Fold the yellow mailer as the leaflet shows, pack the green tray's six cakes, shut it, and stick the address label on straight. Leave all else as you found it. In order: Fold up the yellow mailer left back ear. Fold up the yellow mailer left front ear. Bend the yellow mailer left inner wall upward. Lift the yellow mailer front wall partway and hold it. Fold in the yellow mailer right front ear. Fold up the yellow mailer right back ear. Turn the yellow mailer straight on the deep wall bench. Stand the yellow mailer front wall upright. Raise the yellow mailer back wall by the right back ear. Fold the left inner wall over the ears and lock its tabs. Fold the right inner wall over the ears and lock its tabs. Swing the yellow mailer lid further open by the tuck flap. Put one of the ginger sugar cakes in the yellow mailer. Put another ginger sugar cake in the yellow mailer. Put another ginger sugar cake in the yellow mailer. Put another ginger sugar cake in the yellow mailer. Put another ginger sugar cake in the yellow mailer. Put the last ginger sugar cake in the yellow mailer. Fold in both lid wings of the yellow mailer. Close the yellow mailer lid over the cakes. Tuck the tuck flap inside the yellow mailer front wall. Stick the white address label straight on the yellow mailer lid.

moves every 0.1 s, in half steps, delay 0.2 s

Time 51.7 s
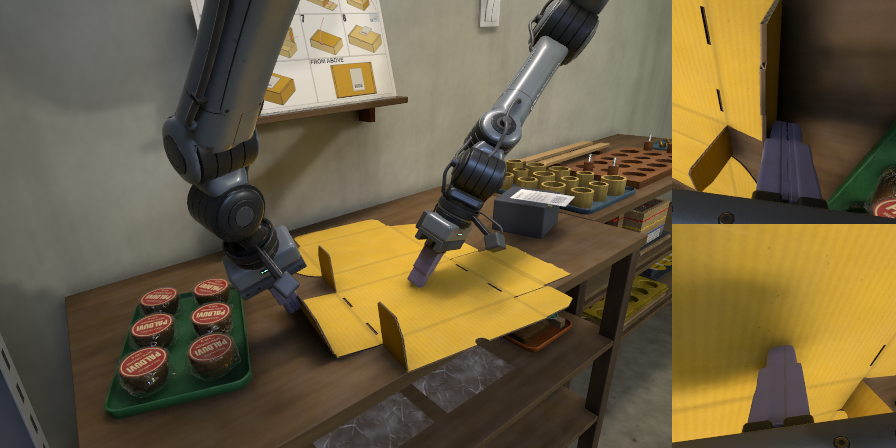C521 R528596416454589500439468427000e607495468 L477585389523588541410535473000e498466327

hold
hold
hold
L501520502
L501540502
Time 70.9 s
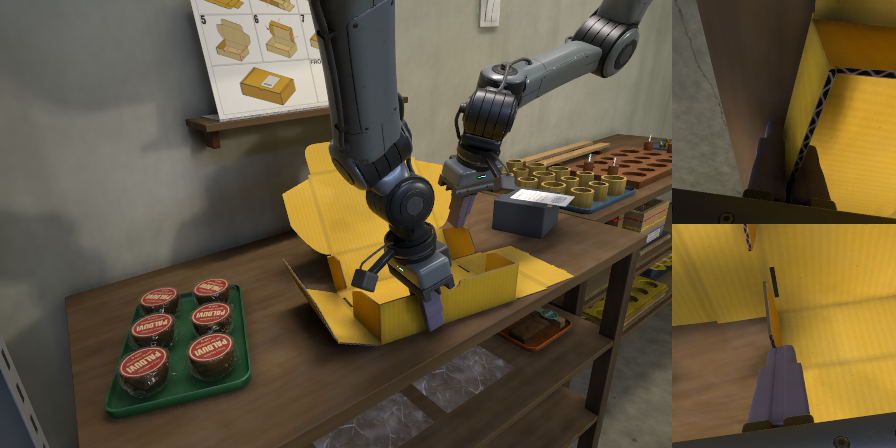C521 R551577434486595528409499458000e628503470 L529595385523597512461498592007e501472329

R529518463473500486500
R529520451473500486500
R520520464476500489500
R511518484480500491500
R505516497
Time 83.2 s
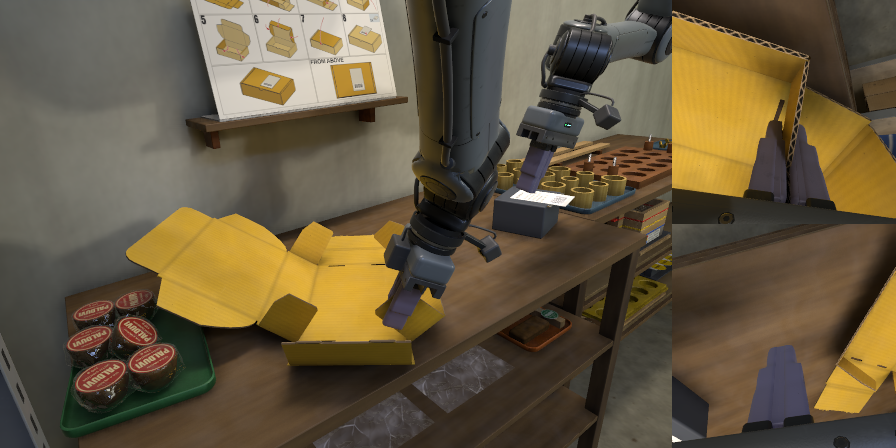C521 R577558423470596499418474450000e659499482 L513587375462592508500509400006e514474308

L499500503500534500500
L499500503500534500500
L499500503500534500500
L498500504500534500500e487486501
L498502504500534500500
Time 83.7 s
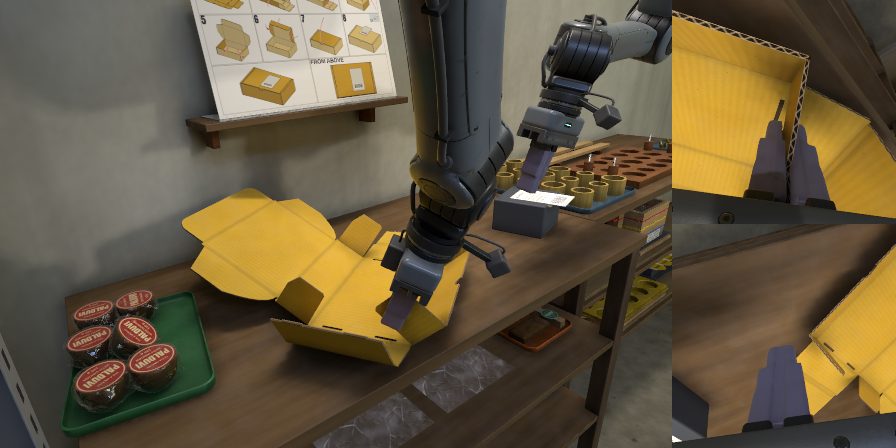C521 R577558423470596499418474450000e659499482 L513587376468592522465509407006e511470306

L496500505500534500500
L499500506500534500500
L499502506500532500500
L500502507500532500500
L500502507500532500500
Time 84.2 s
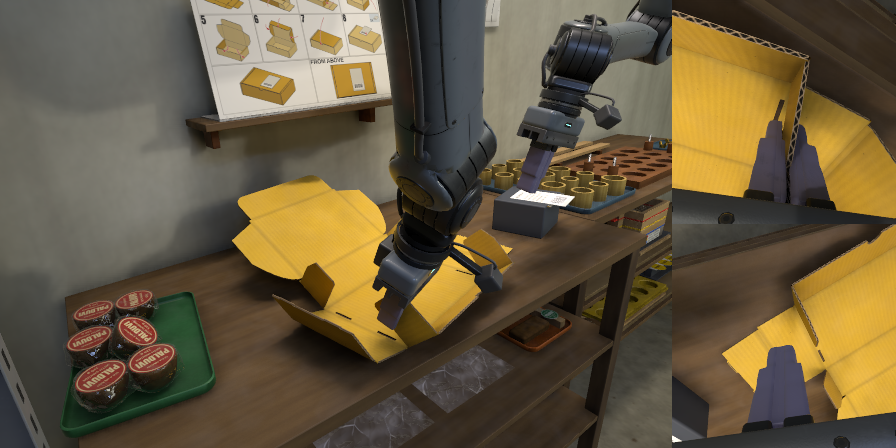C521 R577558423471596499418474450000e659499482 L512587377475592530439510422006e509466306

L500502504500520500500
hold
hold
L500502500
R492502498501496502500 L500502500500500500524
R448510492505478508500
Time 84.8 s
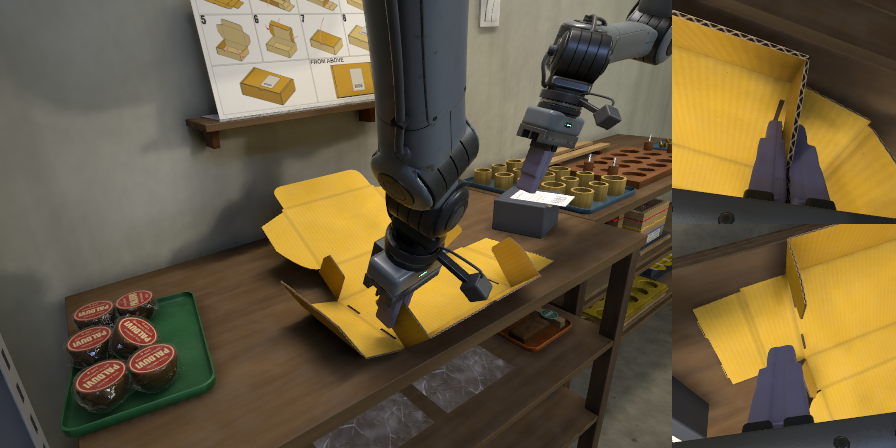C521 R577558423470596499418474450000e659499482 L512587378483592535423510436006e507464306

R402518486508460516500e385486539 L501496497
R379522484511452521500e367474541 L504470488
R382528484511454521500e378470524 L510440478
R391542481507464515500e397480498 L516424469
R398558481504476510500 L520424471501504502493
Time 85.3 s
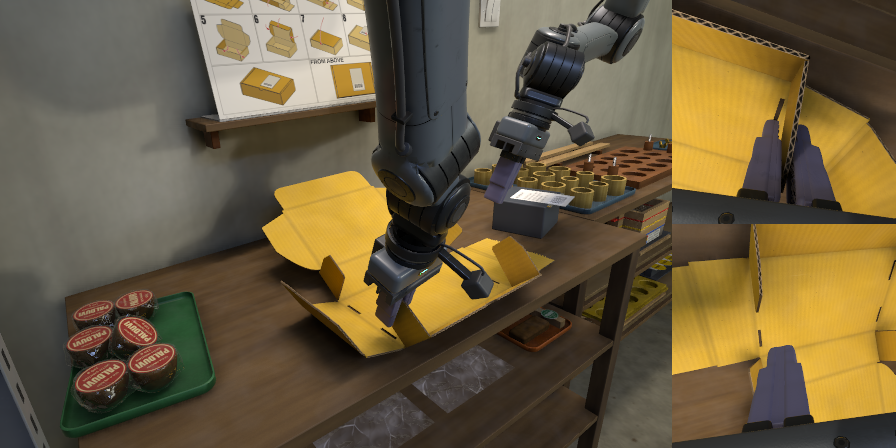C521 R559561420461592496436470429000e638496488 L512585377483592535423510437019e507462305

R407574480501488506500 L529450486500526507500
R418586483 L540480501497548514500
R441600489e445508431 L549492510497558518500
R464604492e458508432 L549492510499560517500
R485576495 L547492508499562517500
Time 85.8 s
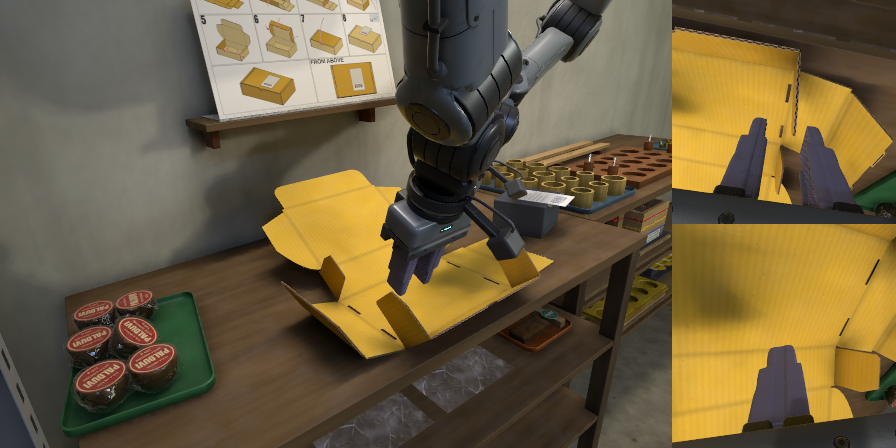C521 R532578415454589492454468417000e615495479 L519569372484592537412504452030e508451296

R498544497 L546494509497562518500
R503530501 L547502511497560518500e495510510
R504524500 L546508509497560518500
R504520500 L541516505497560518500
R504520500 L539524502496560517500
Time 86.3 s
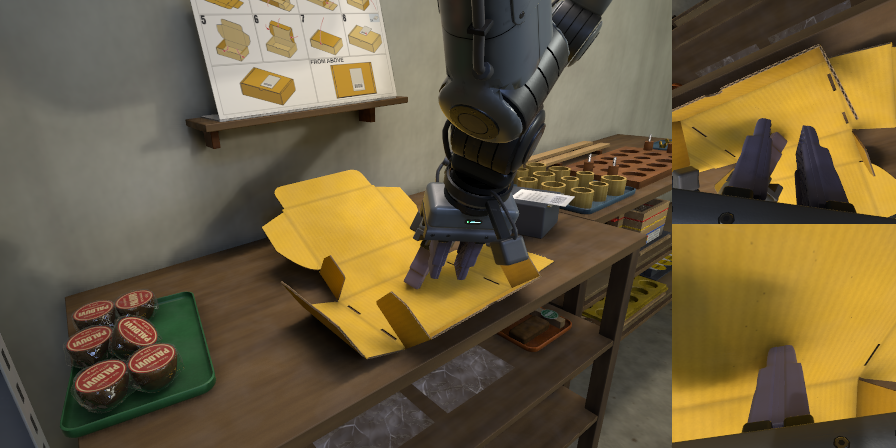C521 R526595414454588491454468417000e609496467 L533568375492590542401487508024e508453297

L530532503496560517500
L517536501497560518500
L508542497497560518500
L505542497496556517500
L502526496499536510500e492512521
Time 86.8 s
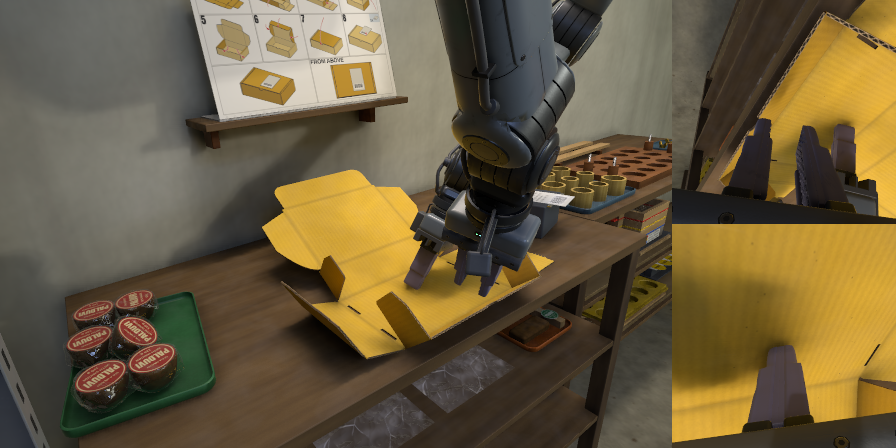C521 R526596414454588491454467417000e609496467 L541575377501591541425473560024e507459302

L500506496499512503500
hold
hold
hold
hold
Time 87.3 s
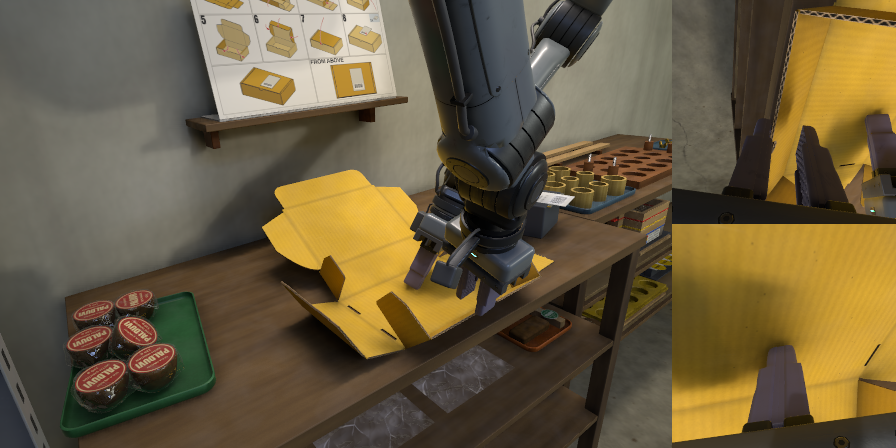C521 R526596414454588491454467417000e609496467 L542581376505592539446469578024e506462306

hold
L501498497
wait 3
L504526491511500507500
L505548485521500515500
L500540496522500517500
L486516516520500513500
L482490523
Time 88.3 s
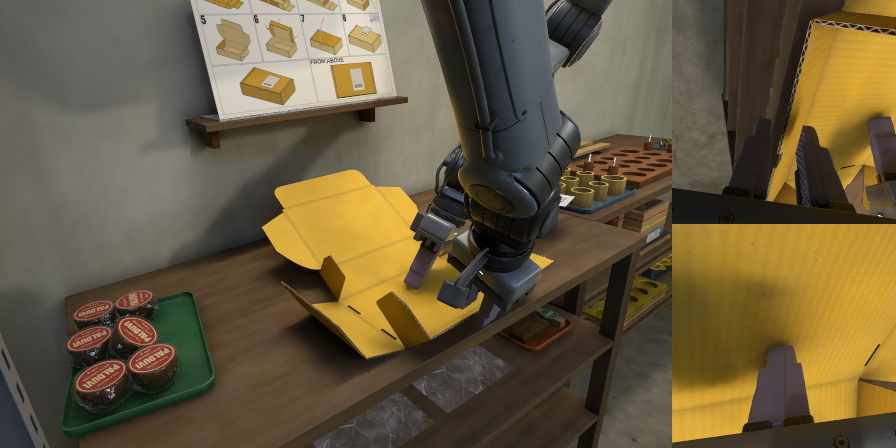C521 R526596414454588491454468417000e609496467 L543586375500589546448460576024e509466306

L483474522501500502500
L482470523497500499500
L481474526496500498500
L479480527496500498500
L480484529496500498500
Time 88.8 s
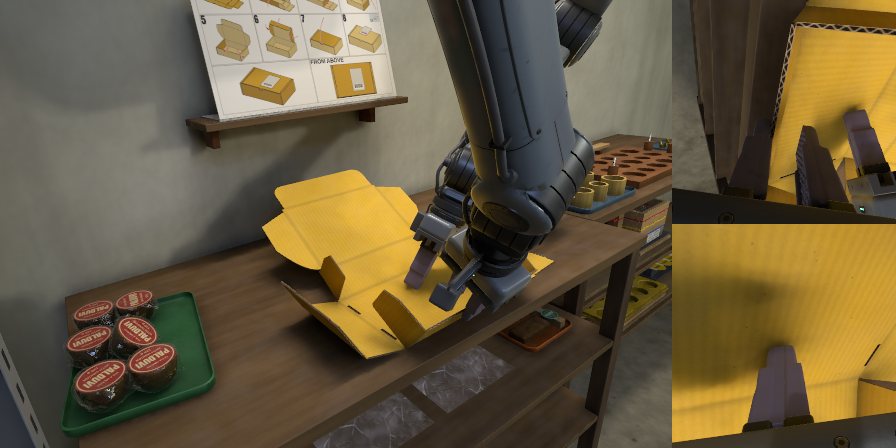C521 R526596414454588491454467417000e609496467 L538584381495584553450452572024e509467306

L483490522
L488498515499500498500
L493516507494500494500
L496534505487500491500
L497546507480500487500
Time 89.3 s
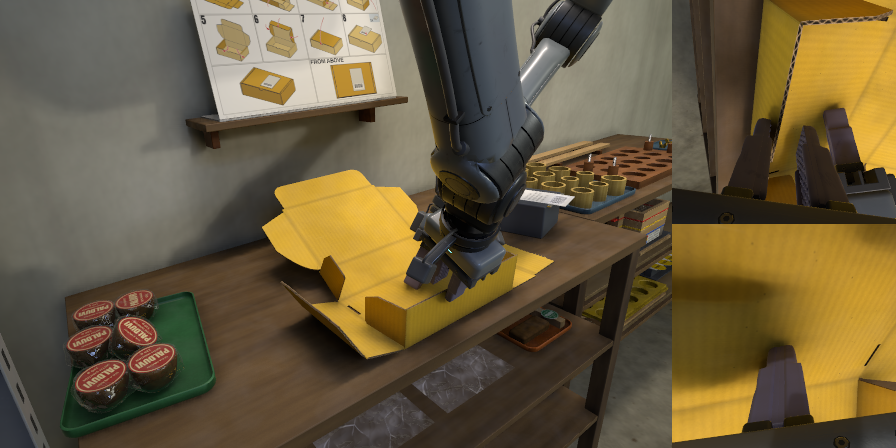C521 R526596414454588491454468417000e609496467 L534581387497586551449455574024e506465308

L498550504472500482500e483520556
L501548494469500481500
L508542486471500480476
L507526489475500483500
L501510494478500488500
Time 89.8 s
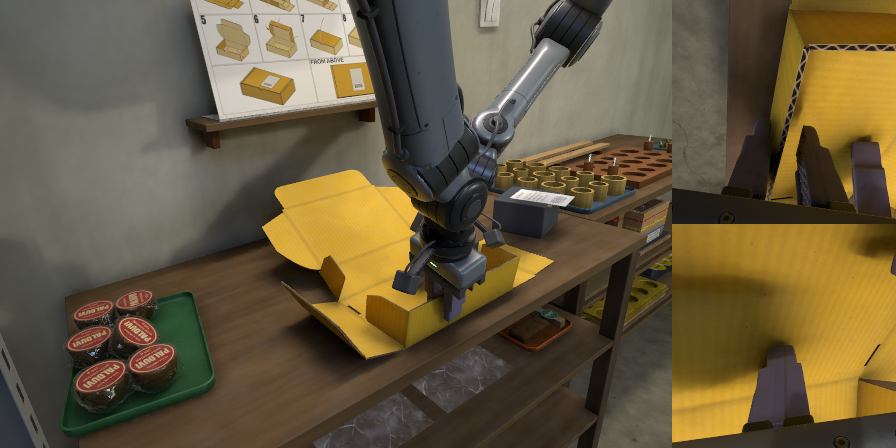C521 R526596414454588491454468417000e609496467 L534592387510594532445479580024e503469319

L497510499486500492500
L498516501492500495500
L499518498496500498500
hold
hold
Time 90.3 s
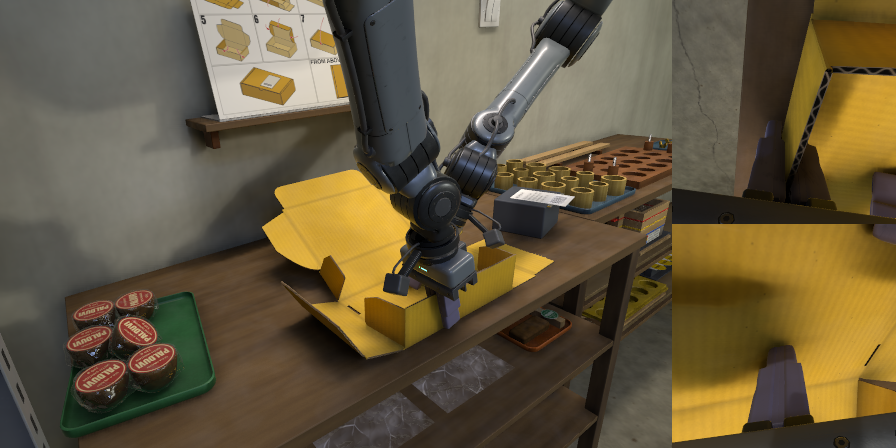C521 R526596414454588491454468417000e609496467 L535595386520597517443497582007e502471326

R515474505502508492500
R530428514503516486500e525498543
R542404533503520486500e538496554
R546408551506520487500
R559422567509520485500
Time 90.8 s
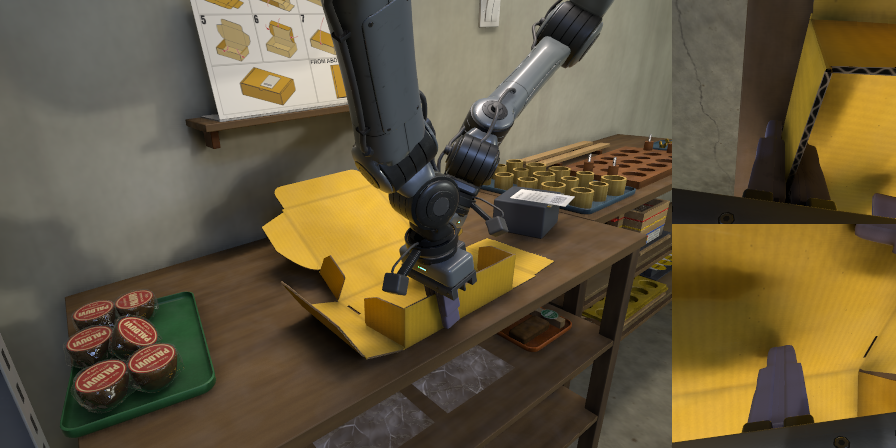C521 R529588415458591495448471420000e611496472 L535595386520597516443498582007e502472327

R568436578511520484500
R575456585514524484500
R580478589517528485500e573518497
R581508588519530486500
R571534583520528487500
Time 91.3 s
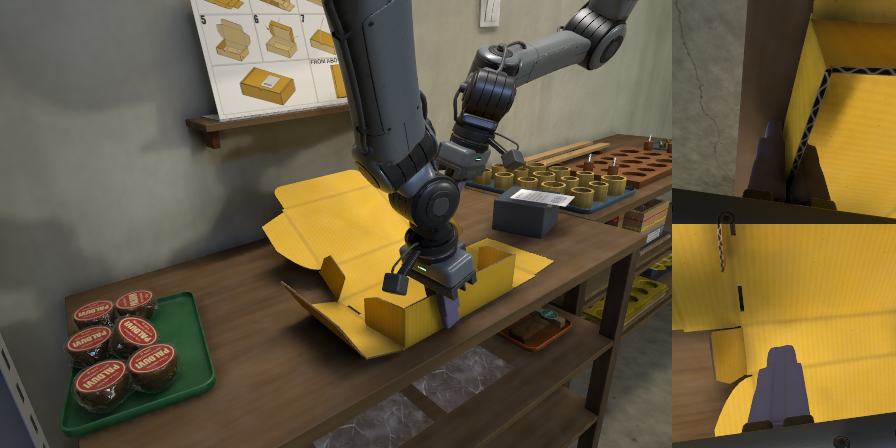C521 R545569433471595509430486430000e630499479 L535595386520597516443498582007e502472327

R532568551516516495500
R488588519511506503500
R466548491518502510500
R462496462524500516500
R456480452517500513500
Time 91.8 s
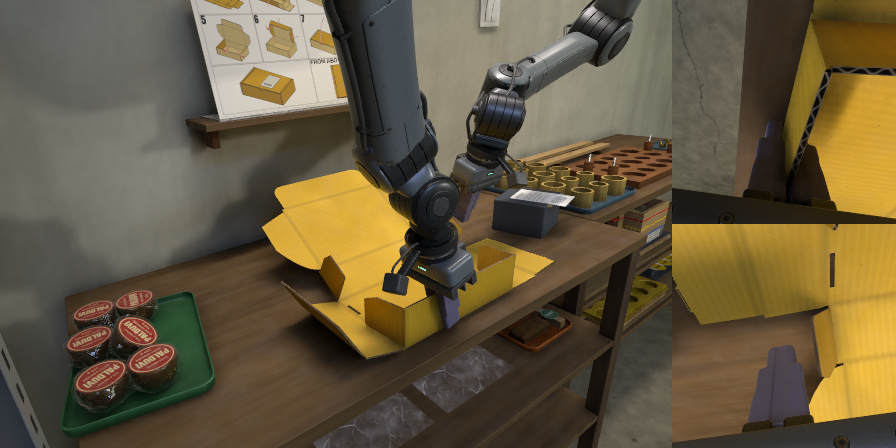C521 R556581449481594528418500443000e631497485 L535595386520597516443498582007e502472327

R450492461
R446506470
R444518478e449498456
R448530488
R453536496
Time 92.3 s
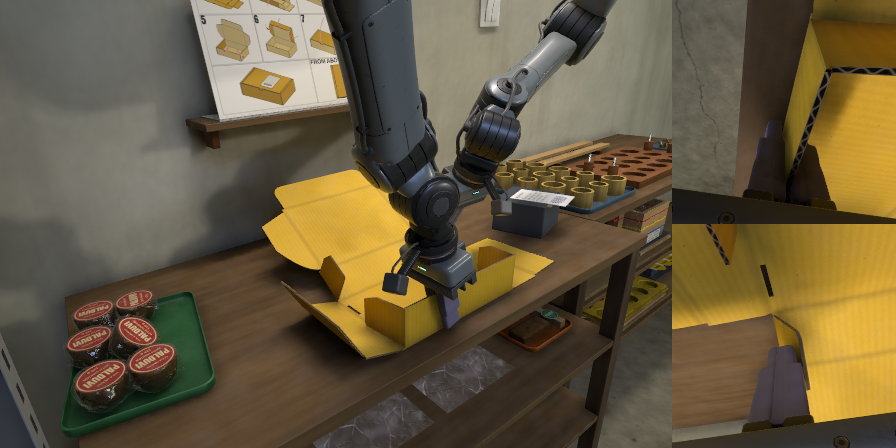C521 R545581440473588539417500444000e615496476 L535595386520597516443498582007e502472327

R467536504
R476528508
R490516506
R503500505
R524470511492500495500
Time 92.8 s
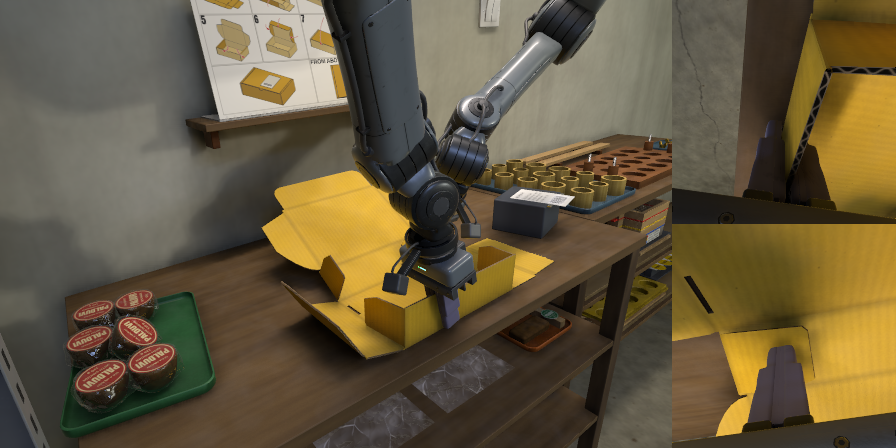C521 R532590438474588539417500444000e605495466 L535595386520597516443498582007e502472327

R538440526487500491500
R523428547486500490500
R503434557486500490500e548510524
R507464560487500491500
R520494554491500494500
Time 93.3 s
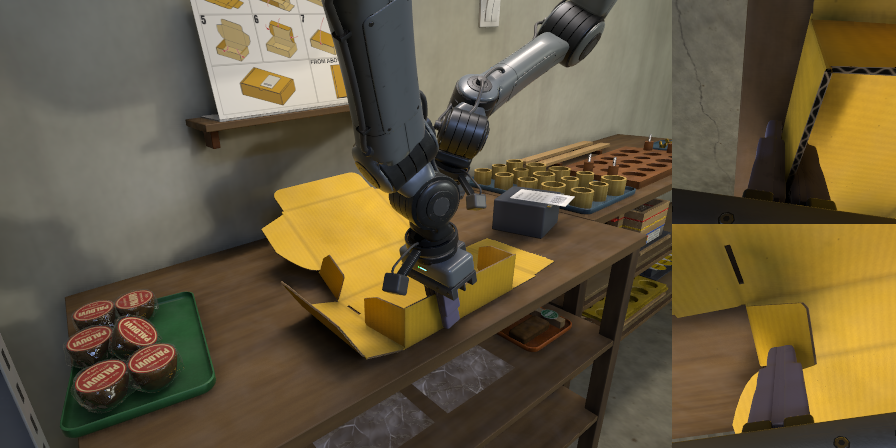C521 R537580444478592532418500443000e615497475 L535595386520597516443498582007e502472327

R517506532
R506502510499500498500
hold
R501500502
hold
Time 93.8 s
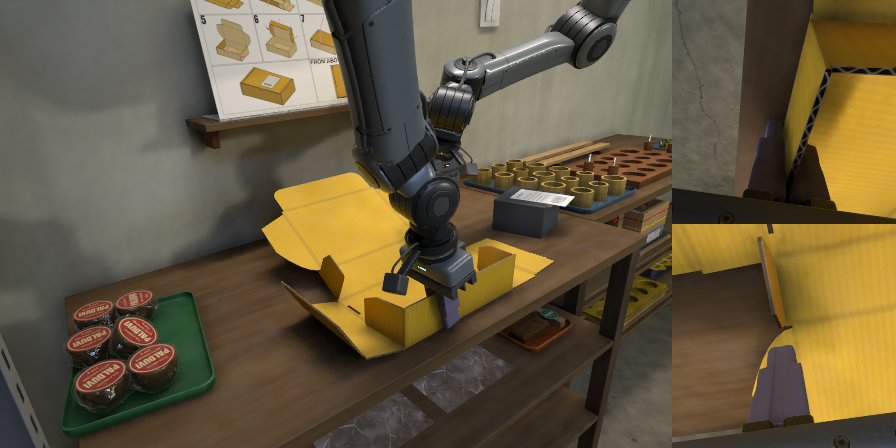C521 R539576454482595525418500443000e622498478 L535595386520597516443498582007e502472327

hold
hold
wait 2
R508508490
R514514477
R521506466
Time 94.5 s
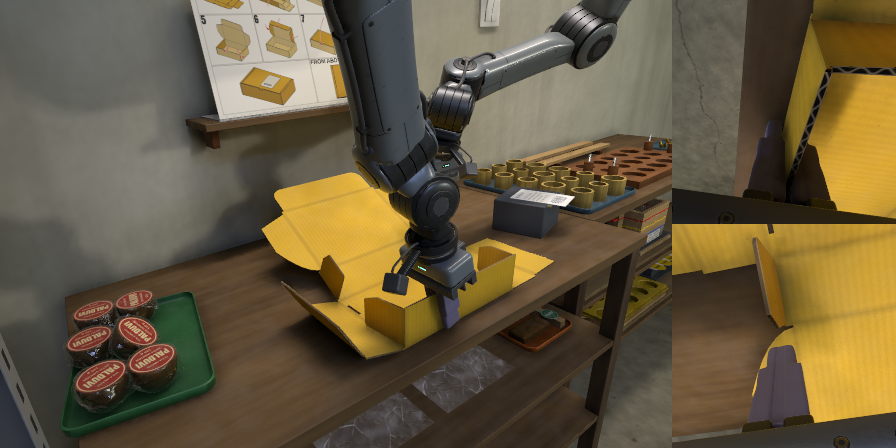C521 R539576454483595525418500443000e622498478 L535595386520597516443498582007e502472327

R524496464
R529498460
R529502460
R529508463
R525514465
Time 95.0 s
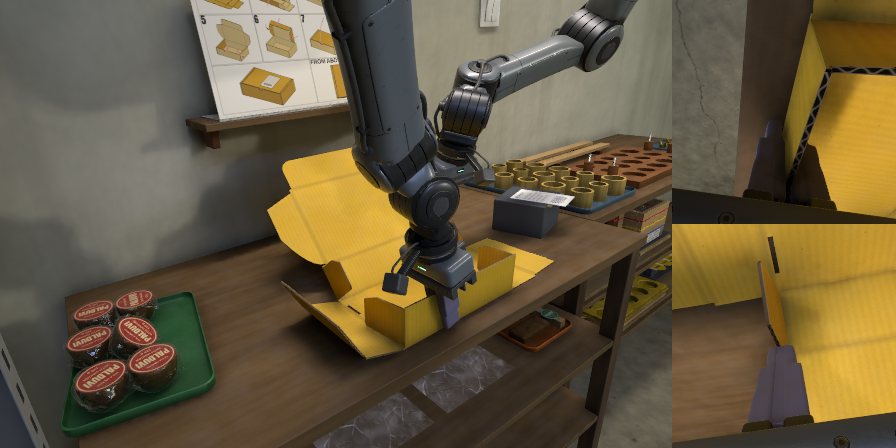C521 R544576445482595525418500443000e625500475 L535595386520597516443498582007e502472327

R521516473
R517514478497500499500
R518508477489500493500e512512478
R524504471479500485500e528522454
R537508458474500481500e537526439
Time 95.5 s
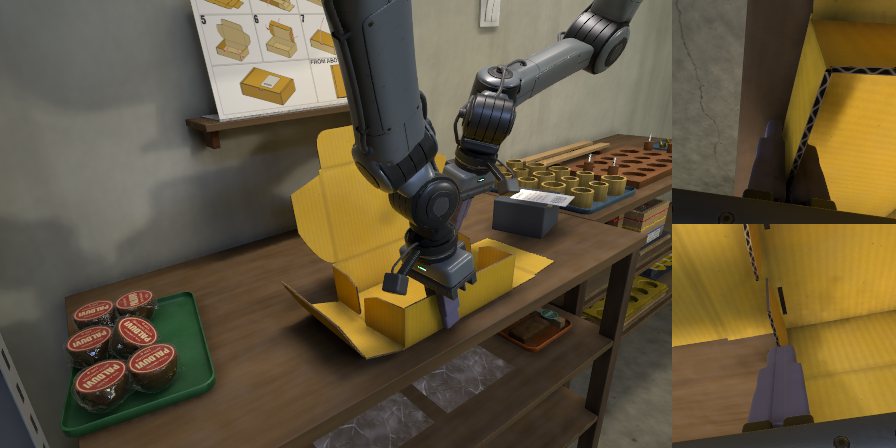C521 R550579437483595525418500443000e626501474 L535595386520597516443498582007e502472327

R545516451474500481500
R531520466479500485500
R514520484484500489500
R503512498491500494500
hold
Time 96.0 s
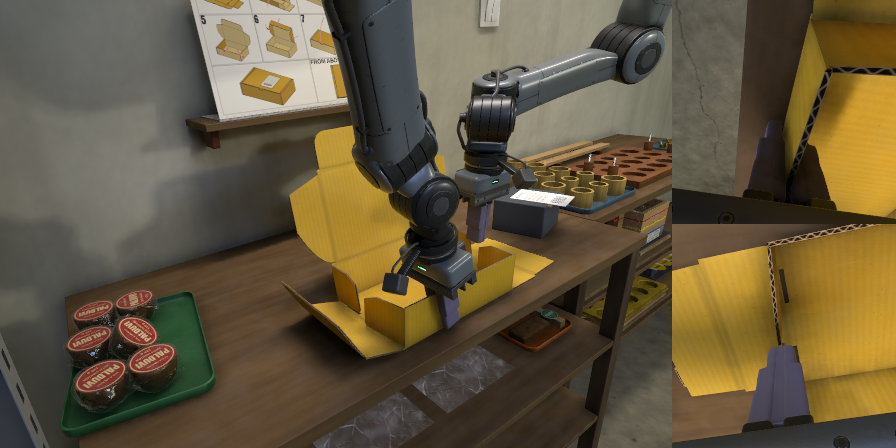C521 R558582426497600504418500443000e634506460 L535595386520597516443498582007e502472327

hold
R501502502500500500500
R499494503501500502500
R492460517509500506500
R481426533515500509500
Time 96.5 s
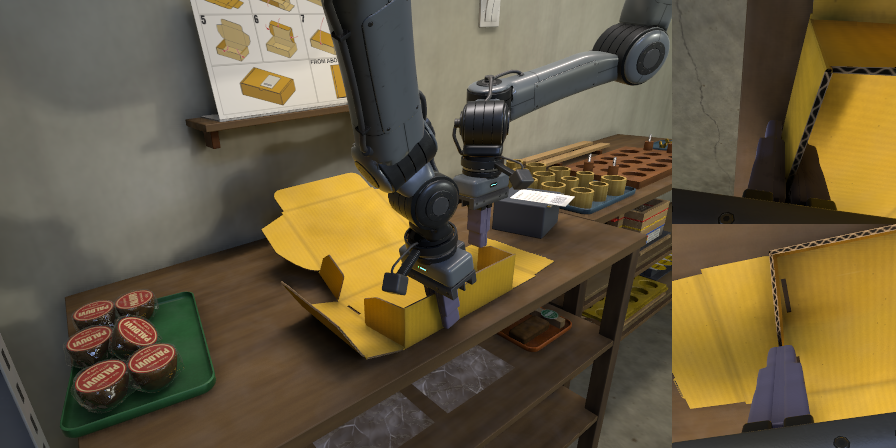C521 R559583426500600500418500443000e634507458 L535595386520597516443498582007e502472327

R465432557519500512500
R451456576520500513500
R441474591520500513500
R442488588519500512500e453472579
R447524571515500509500
